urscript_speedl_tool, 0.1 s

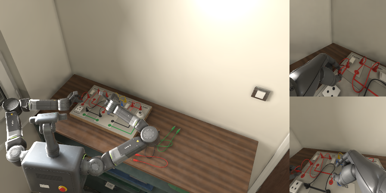R -232 1359 1205, -54 77 34, 50 -2 86, 11, tips 15 28 124, 15 65 125, 6 43 74, -10 40 66, -22 40 59. L -432 1437 1284, 54 77 34, 50 4 -87, 0, tips 15 -37 124, 22 -57 125, 7 -45 63, -10 -43 56, -22 -42 51. Base. Camera 2364, 1 74 68, 100 -2 0

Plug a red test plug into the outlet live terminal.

speedl(in_tool([0.000, 0.000, 0.000, 0.00, 0.00, 0.00]), a=5) # right
rq_move(225) # right
set_thumb([0.000, 0.000, 0.000]) # right
set_index([0.000, 0.000, 0.000]) # right
set_middle([0.000, 0.000, 0.000]) # right
set_ring([0.000, 0.000, 0.000]) # right
set_little([0.000, 0.000, 0.000]) # right
speedl(in_tool([-0.017, -0.002, 0.023, -0.03, -0.05, -0.02]), a=5) # left
rq_move(255) # left
set_thumb([0.000, 0.000, 0.000]) # left
set_index([-0.001, 0.013, -0.008]) # left
set_middle([0.000, 0.000, 0.000]) # left
set_ring([0.000, 0.000, 0.000]) # left
set_little([0.000, 0.000, 0.000]) # left
set_base([0.000, 0.000, 0.00])
